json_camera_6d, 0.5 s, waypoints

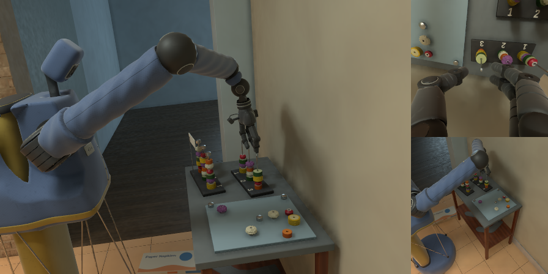R 207 38 1478, 24 92 32, -24 -27 93, 47, tips 0 -36 177, 15 34 178, -15 34 178. Base. Camera 736, -9 -95 -31
{"arm": {"position": [0.207, 0.038, 1.478], "rotation": [-0.942, 0.300, -0.152, -0.236, -0.269, 0.934], "gripper": 0.047, "thumb": [0.000, -0.036, 0.177], "index": [0.015, 0.034, 0.178], "middle": [-0.015, 0.034, 0.178]}, "base": [0.000, 0.000, 0.000]}

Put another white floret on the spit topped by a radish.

{"arm": {"position": [0.219, 0.073, 1.391], "rotation": [-0.944, 0.294, -0.152, -0.234, -0.268, 0.934], "gripper": 0.048, "thumb": [0.000, -0.036, 0.177], "index": [0.015, 0.034, 0.178], "middle": [-0.015, 0.035, 0.179]}, "base": [0.000, 0.000, 0.000]}
